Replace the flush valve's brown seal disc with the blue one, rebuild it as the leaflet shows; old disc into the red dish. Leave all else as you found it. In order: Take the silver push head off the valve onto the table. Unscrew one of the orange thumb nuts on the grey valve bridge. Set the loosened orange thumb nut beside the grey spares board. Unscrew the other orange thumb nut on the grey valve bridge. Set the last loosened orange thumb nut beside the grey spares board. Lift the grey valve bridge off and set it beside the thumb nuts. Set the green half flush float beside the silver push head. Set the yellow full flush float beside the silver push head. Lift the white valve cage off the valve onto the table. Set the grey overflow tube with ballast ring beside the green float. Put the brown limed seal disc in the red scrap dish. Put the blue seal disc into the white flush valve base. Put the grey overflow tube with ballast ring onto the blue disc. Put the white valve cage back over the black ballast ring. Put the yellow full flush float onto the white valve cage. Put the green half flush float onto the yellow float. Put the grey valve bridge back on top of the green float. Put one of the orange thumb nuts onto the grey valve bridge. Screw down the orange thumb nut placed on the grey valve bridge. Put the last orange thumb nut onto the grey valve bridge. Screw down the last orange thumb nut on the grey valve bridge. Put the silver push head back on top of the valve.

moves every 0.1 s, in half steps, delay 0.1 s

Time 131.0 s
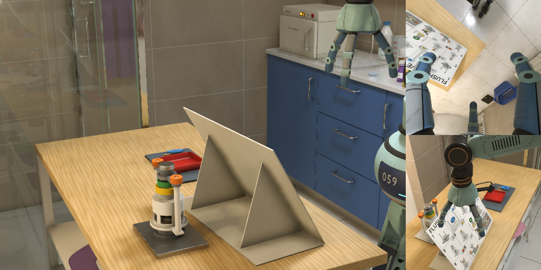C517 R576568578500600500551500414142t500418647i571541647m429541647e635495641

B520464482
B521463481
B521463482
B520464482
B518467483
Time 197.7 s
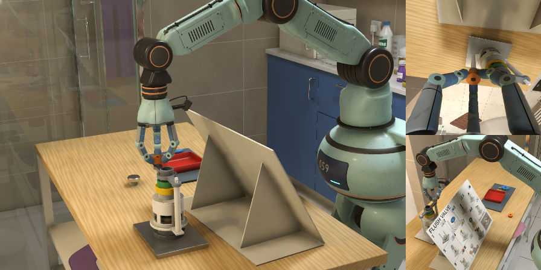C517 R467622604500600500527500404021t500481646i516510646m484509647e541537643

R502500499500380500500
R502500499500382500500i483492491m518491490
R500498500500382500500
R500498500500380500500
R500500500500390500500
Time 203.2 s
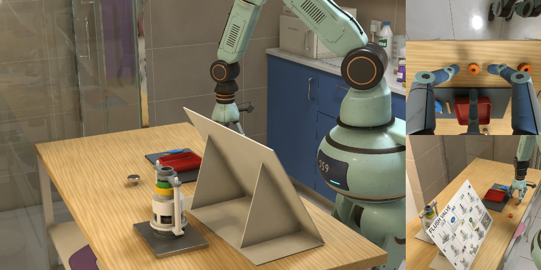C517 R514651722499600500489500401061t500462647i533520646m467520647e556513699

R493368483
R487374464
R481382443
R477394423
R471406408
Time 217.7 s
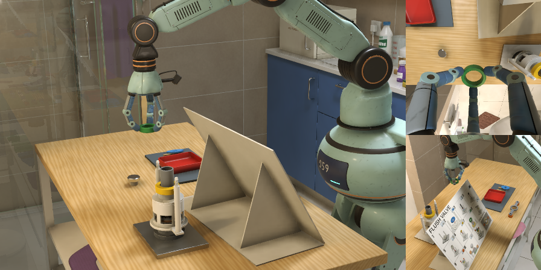C517 R459618651500600500489500401043t500471646i526515646m475514646e540528667

R507594579
R507608564
R506618545
R504618526
R503610512
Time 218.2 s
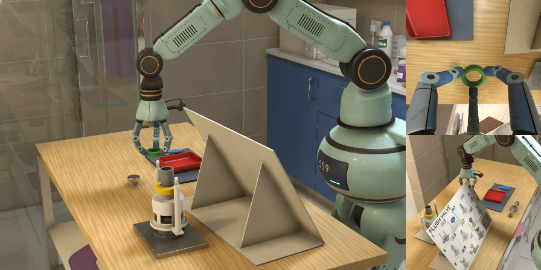C517 R460643668500600500489500401043t500471646i526515646m475514646e534535673

R502592504
R501568502
R500544500
R502524499
hold
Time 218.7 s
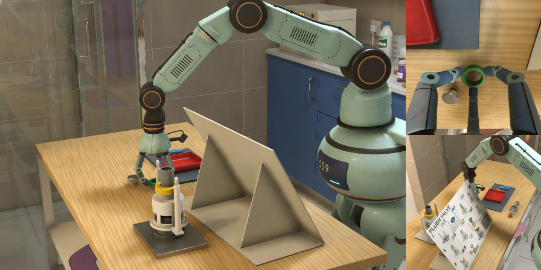C517 R461665670500600500489500401043t500471646i526515646m475514646e527547673

hold
R500500500
Rt500508498i490494497m510496497
Rt500503499i497498499m504498499
R500502500t500499500i501501500m499500500
Rt500497500i502502500m497501500
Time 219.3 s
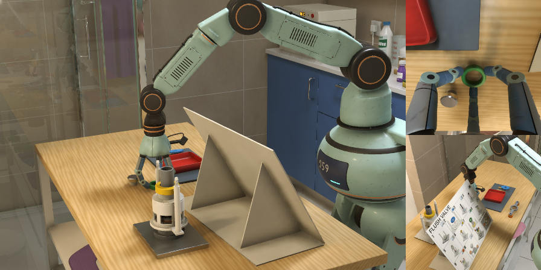C517 R461666670500600500489500401044t500471646i527516646m475515646e527547673

Rt500495500i504502500m496502500
Rt500483500i514508500m485509500
R500496500t500486500i511506500m487507500
R500472500m491505500
R500442500
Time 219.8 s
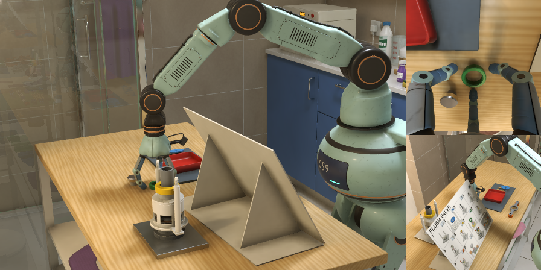C517 R461665670500600500489500401073t500455647i539522646m462522647e527546673

R500410500
R499386498
R497372493
R497372482
R494386455
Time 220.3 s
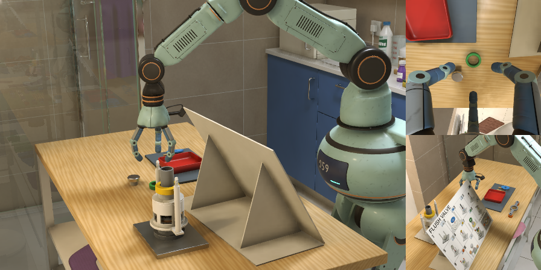C517 R461637669499600500488500401076t500454646i540523646m460523647e537530673

R491398426
R490424401
R492448385
R497466372
R505482370
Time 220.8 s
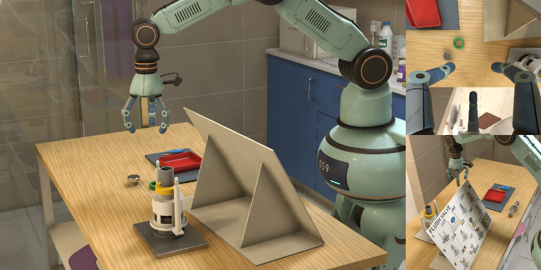C517 R459615645499600501488500401076t500454646i540523646m460523647e540529661

R516494370
R526502368
R537508373
R541514379
R542516392
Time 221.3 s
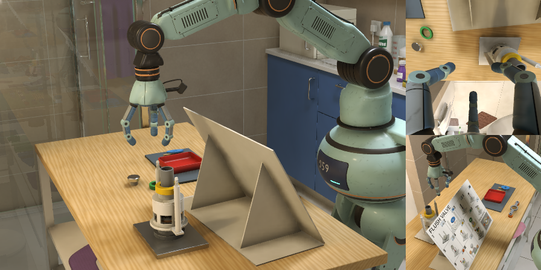C517 R465615609500600501488501401076t500454646i540523646m460523647e542535644

R539518411
R532516431
R524512453
R511506478
R503502492
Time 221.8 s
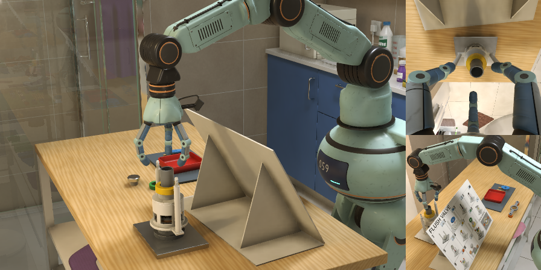C517 R473619590500600501488501401076t500454646i540523646m460523647e544538636

hold
hold
R499522503t500505500i496497500m504498500
R499546503
R498560501t500505500i496498500m504498500
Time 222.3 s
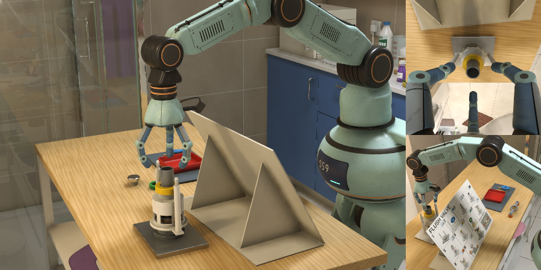C517 R473622590500600500488500401072t500456646i538522646m462522647e544540636

R500560500t500505500i496498500m504498500
R500546500t500505500i496498500m504498500
R501532502t500505500i496498500m504497500
R500516500t500505500i496498500m504497500
R500506500t500505500i496498500m505497500
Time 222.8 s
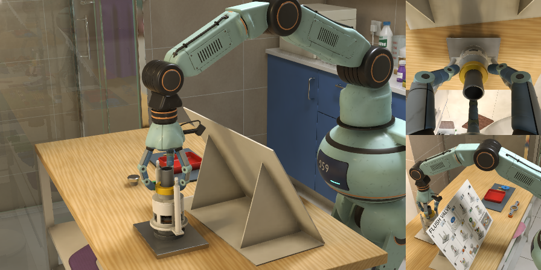C517 R473634590500600500488500401058t500464647i533519646m467519647e542544635

Rt500505500i496498500m505498500
Rt500502499i497498499m504498499
R500500500t500506498i491495497m509495497
Rt500510497i486492496m514492495
Rt500511497i486492496m514492495
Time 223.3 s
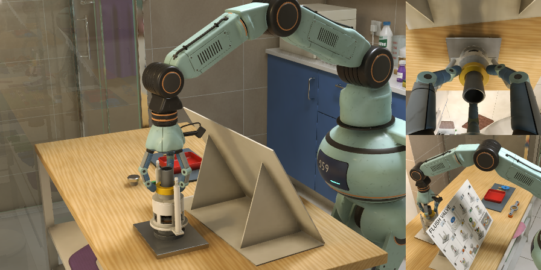C517 R473635590500600500488500401053t500467646i530518646m470517646e542544635

hold
R500496500
R500472500
R500446500
R500422500
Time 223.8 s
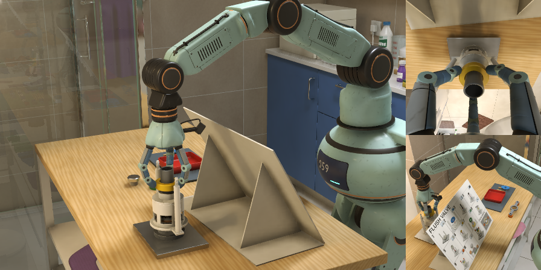C517 R473628590499600500488500401052t500467646i530517646m470517646e543541636

R500412504
R492422527
R483450559
R474472595
R469488619
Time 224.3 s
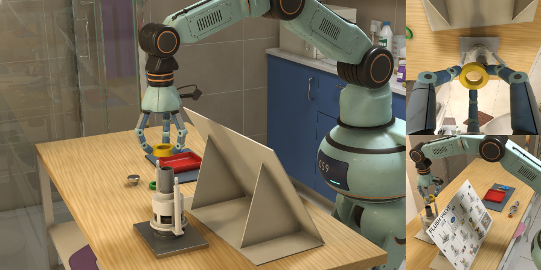C517 R471612598499600500488500401052t500467646i530517646m470517646e545535640

R466500628
R465510627
R466518624
R466522624
R467528626
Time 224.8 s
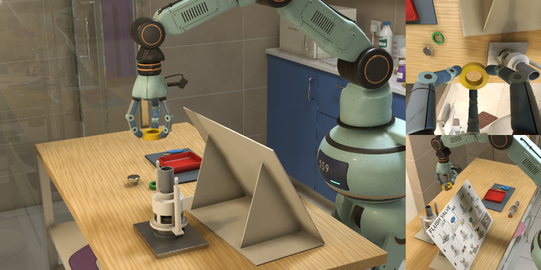C517 R462614633500600500489500401052t500467646i530517646m470517646e542528656

R468534623
R467540621
R467546619
R468554617
R471560613
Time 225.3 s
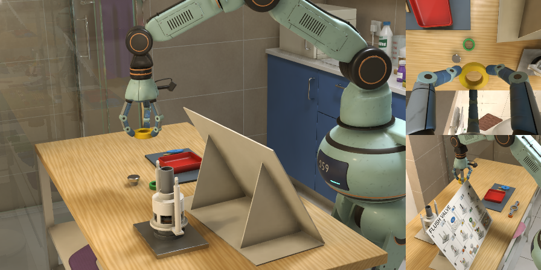C517 R453626669500600500489500401052t500467646i530517646m470517646e534534673

R473570608
R474578599
R476592585
R481600570
R488598546
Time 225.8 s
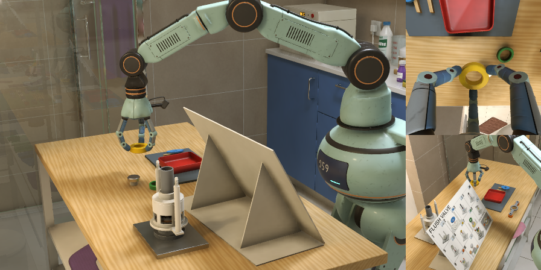C517 R446649694500600500489500401052t500467646i530517646m470517646e525551686

R495588524
R497568510
R499548503
R500524500
hold
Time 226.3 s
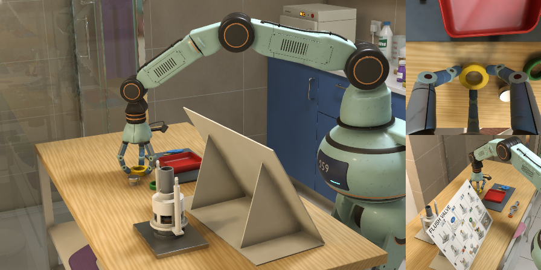C517 R445665698500600500489500401052t500467646i530517646m470517646e521562688

hold
R499500498t500508498i490494497m510494497
R499502498t500503499i496498499m503498499
Rt500499500i501501500m499501500
Rt500497500i503502500m497502500
Rt500495500i504502500m496502500
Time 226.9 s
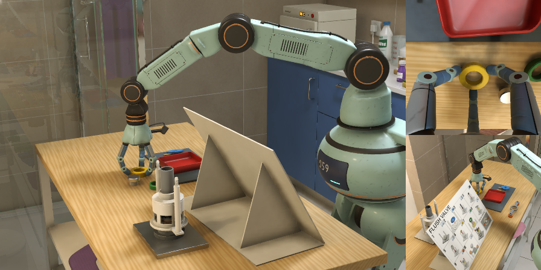C517 R445666698500600500488500401056t500465646i532518646m469518646e521562688

R500496500t500482500i514508500m486508500
R500472500t500478500i517510500m483510500
R501442497t500484500
R504410488
R506388474
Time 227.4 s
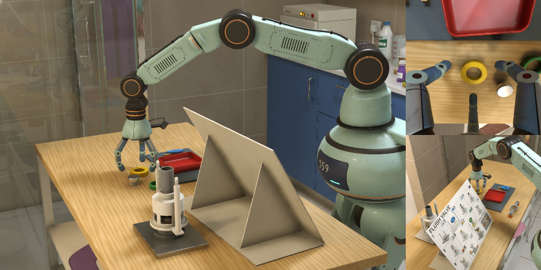C517 R446657697499600500488500401096t500443647i549528647m452528647e524554687

R513384452
R518394432
R522408411
R526422394
R530438384
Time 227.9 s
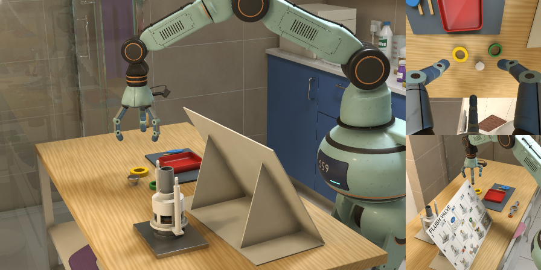C517 R450629679499600500488500401099t500443647i550529646m450528646e533535677

R531452381
R534462376
R534474376
R533480374
R534486372
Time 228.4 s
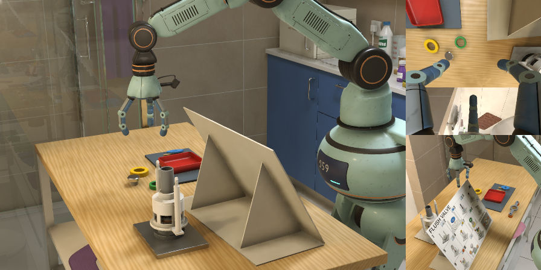C517 R459618646499600501488501401099t500443647i550529646m450528646e540529662

R533490370
R535496369
R535502373
R533506374
R531508386
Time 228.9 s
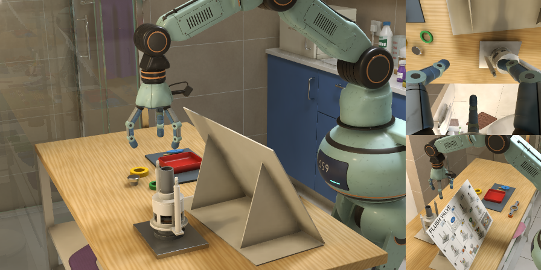C517 R468616611499600501488501401099t500443647i550529646m450528646e544532645

R525508403
R519508425
R514508449
R507504475
hold
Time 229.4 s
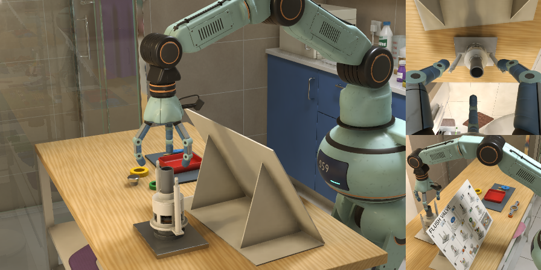C517 R473619590500600501488501401099t500443647i550529646m450528646e544538636

hold
R500500500
R499504498t500506500i495497500m505497500
R497522499
R498544501i495497500
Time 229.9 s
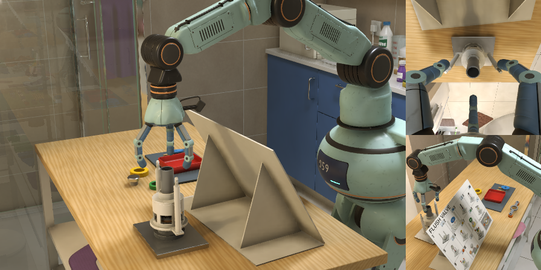C517 R473619589500600500488500401094t500446647i548528646m452527646e544539636

R499566503i495497500m505498500
R501578502i495497500m505498500
R500574500t500504500i495497500m505497500
R502562499i496497500m504497500
R502548499t500505500i496498500m504497500
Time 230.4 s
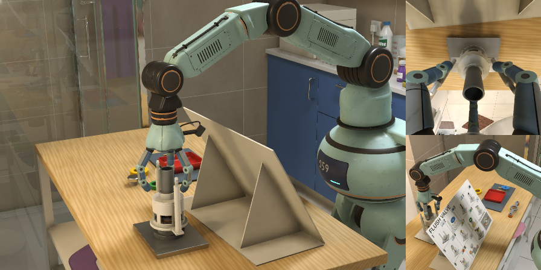C517 R473637590500600500488500401080t500450647i541523646m459524646e541546634

R500532500t500505500i496498500m504498500
R500514500t500505500i496498500m501500500
R501506502t500505500i500500501m500501500
Rt500508498i490494498m510494498
Rt500524493i469482488m532481488
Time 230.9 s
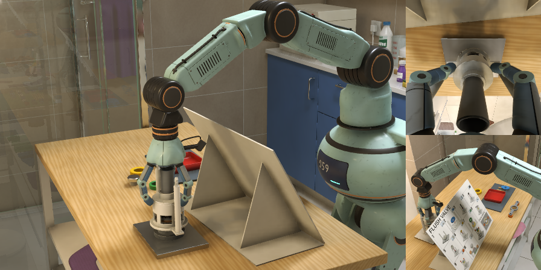C517 R473643590500600500488500401073t500456647i538522647m461523646e540548634

Rt500538484i453473472m547472473
Rt500542482i450471467m550471468
hold
Rt500540482
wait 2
R500494500
R499490498
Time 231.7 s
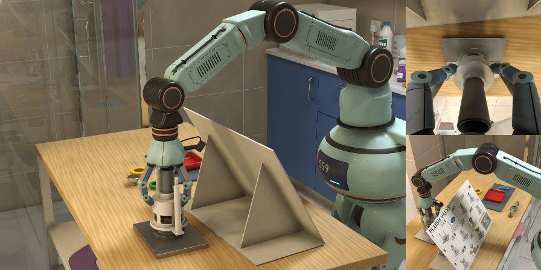C517 R473643590500600500488500401068t500459646i536522646m463521646e540548634

R499486498
R502486499
R500484500
R500480500m550473468
R500484500
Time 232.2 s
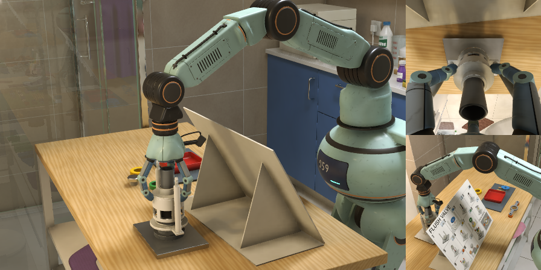C517 R473639589500600500488500401068t500459645i537522646m463521646e541546634

hold
hold
hold
R500470500
R500438500
R500402500
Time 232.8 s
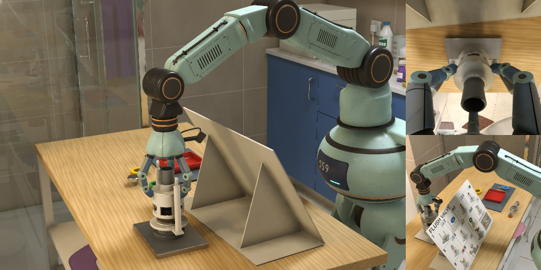C517 R473634589500600500488500401068t500459645i537522646m464522646e542543635

R500382500
R498380501
R494392507
R478416535
R459440569
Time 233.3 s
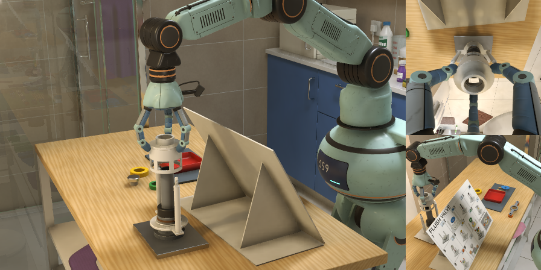C517 R472604591499600500488500401068t500459645i537522646m464522646e545535639

R442474597
R437508610i450472467m551473468
R442550601
R449582588
R462610565
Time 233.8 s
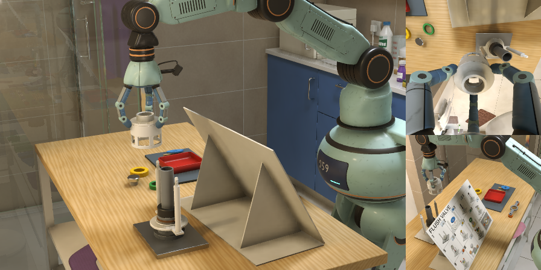C517 R458606617500600500489500401068t500460645i537522646m464522646e537539650

R473622546
R486632529
R492632518
R497620508
R498602501
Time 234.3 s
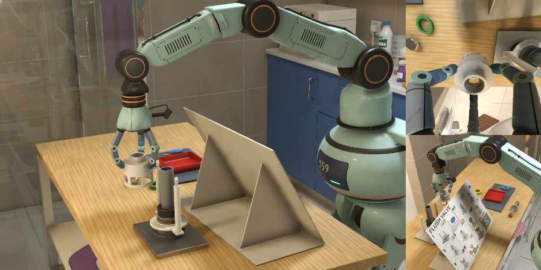C517 R452636626500600500488500401068t500460645i537522646m464522646e531548652

R502574499
R502550499
R502524499
Rt500539483i450472468m551474468
hold
